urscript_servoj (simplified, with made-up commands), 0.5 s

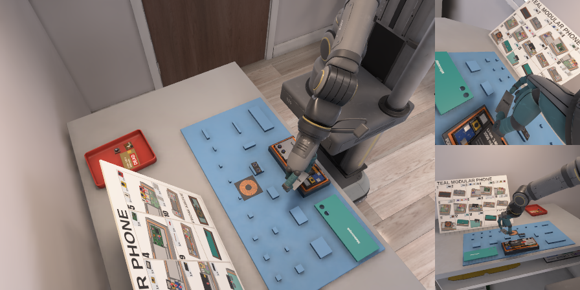R joints -71 2 -31 116 -16 28 36, 399 280 890, -5 9 -99, 95 31 -2, 30, tips 13 11 91, 13 69 92, 6 38 54. Torso joints 410. Base. Camera 684 509 1490, -23 -54 -81, -89 45 -4
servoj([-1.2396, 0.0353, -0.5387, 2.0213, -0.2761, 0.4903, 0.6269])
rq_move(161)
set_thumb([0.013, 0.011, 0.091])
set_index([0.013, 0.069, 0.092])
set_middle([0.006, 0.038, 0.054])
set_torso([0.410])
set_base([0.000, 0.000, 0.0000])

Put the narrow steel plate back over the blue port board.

servoj([-1.3531, -0.0031, -0.4258, 2.1623, -0.7686, 0.6550, 1.4966])
rq_move(209)
set_thumb([0.013, 0.015, 0.090])
set_index([0.013, 0.064, 0.091])
set_base([0.000, 0.000, 0.0001])
